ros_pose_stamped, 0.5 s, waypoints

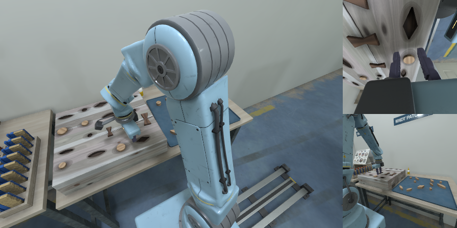R 427 126 145, 1 1 -100, -99 -16 -1, 34. Base. Camera 13 148 629, 63 -32 -71, -45 -89 0
pose: {position: {x: 0.4268, y: 0.1265, z: 0.1453}, orientation: {x: -0.760, y: 0.650, z: -0.001, w: 0.005}}
gripper: {position: 0.0343}
base: {forward: 0.0000, left: 0.0000, turn_left: 0.000}

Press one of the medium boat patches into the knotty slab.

pose: {position: {x: 0.4381, y: -0.0388, z: 0.1396}, orientation: {x: -0.535, y: 0.845, z: -0.002, w: 0.003}}
